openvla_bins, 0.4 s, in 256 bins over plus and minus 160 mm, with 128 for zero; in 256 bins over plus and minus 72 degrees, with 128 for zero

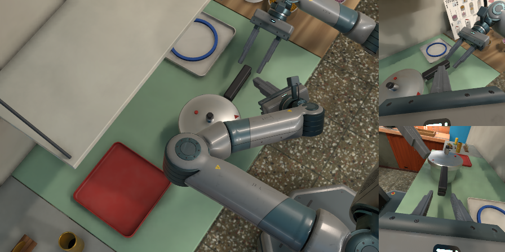R 196 -196 1512, -45 86 23, -83 -50 23, 56. L 203 -128 1392, -38 -44 82, 88 -46 16, 0. Base. Camera 2251, -3 -38 -92

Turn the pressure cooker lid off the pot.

121 146 135 128 128 128 112 118 133 160 128 128 128 0 128 128 128
